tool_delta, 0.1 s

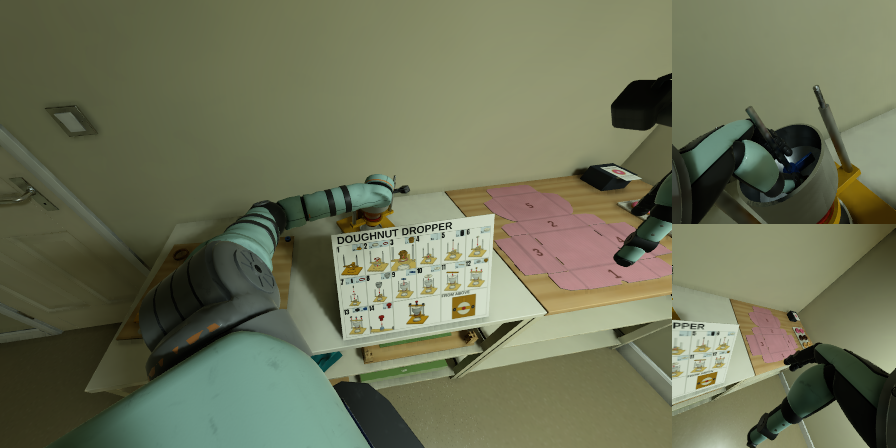R 299 173 159, 0 100 0, 79 0 61, 81, tips 13 -10 103, 18 89 104, 3 90 105. L 116 478 629, 25 91 32, 34 23 -91, 24, tips 13 -21 104, 18 -57 105, 3 -58 105. Base. Head 52 41. Camera 655, -3 69 73, 100 4 0

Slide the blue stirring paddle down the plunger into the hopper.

R500500500 L508495479500500500501t500500500i500500500m500500500 B500500500
